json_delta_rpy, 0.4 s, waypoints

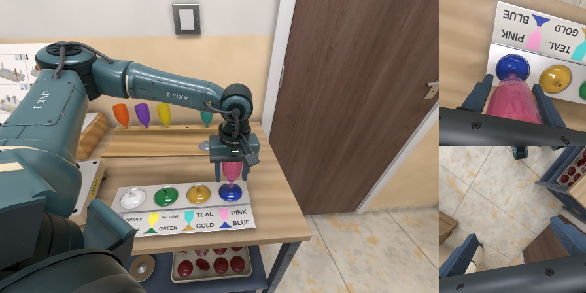R 378 -247 333, 0 0 -100, 0 100 0, 110. L 406 222 81, 1 2 -100, -63 77 1, 59. Base. Head 35 38. Camera 101 49 451, 65 45 -61, 57 -82 0

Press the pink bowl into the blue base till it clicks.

{"right": {"position": {"x": -0.1, "y": -0.2, "z": -0.1}}, "left": {"position": {"x": -0.7, "y": 0.0, "z": -11.9}, "rotation": {"roll": -0.8, "pitch": 0.7, "yaw": 0.1}}}
